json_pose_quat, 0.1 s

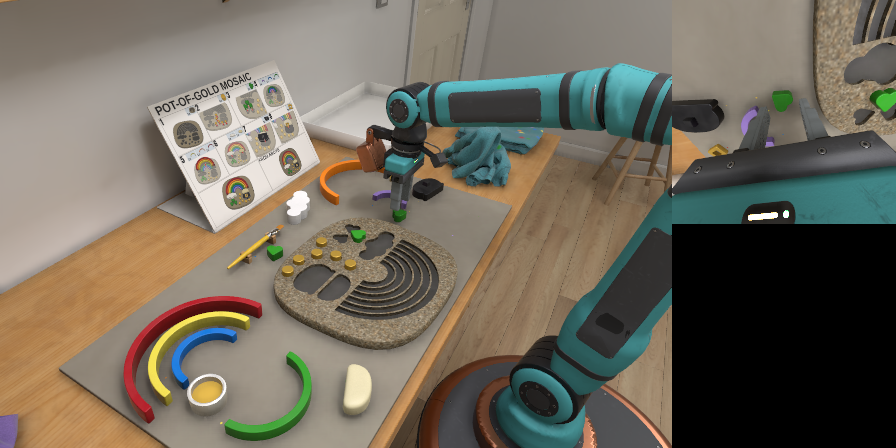R 491 38 62, 0 2 -100, -29 96 1, 42. Camera -124 783 645, 61 -55 -57, -65 -76 2
{"arm": {"position": [0.491, 0.038, 0.062], "rotation": [0.001, -0.149, 0.989, 0.008], "gripper": 0.042}}

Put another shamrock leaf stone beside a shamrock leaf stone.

{"arm": {"position": [0.491, 0.038, 0.054], "rotation": [0.001, -0.149, 0.989, 0.006]}}
